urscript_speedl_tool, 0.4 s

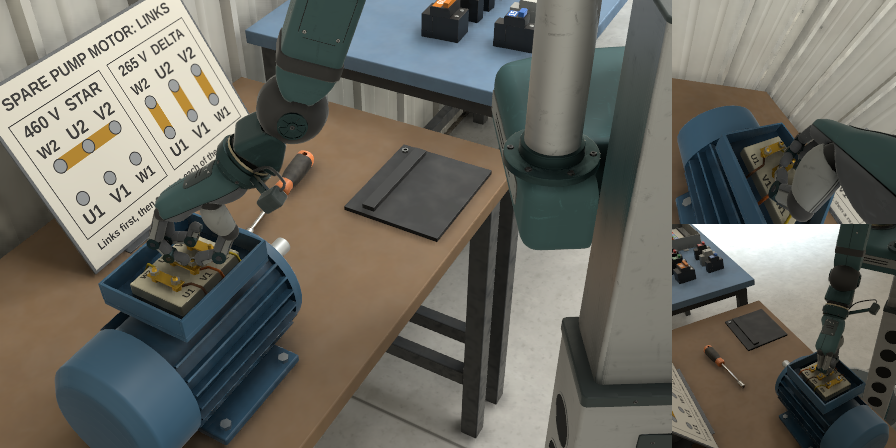R -212 662 735, -11 99 -10, -99 -10 10, 0, tips 18 35 106, 19 56 108, 6 43 72. Base. Camera 868, -4 64 77, 100 6 0

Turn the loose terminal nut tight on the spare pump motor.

speedl(in_tool([0.000, 0.000, 0.000, 0.00, 0.00, 0.00]), a=5)
rq_move(244)
set_thumb([-0.012, -0.012, 0.002])
set_index([0.009, 0.016, 0.002])
set_middle([0.000, 0.000, 0.000])
set_base([0.000, 0.000, 0.000])
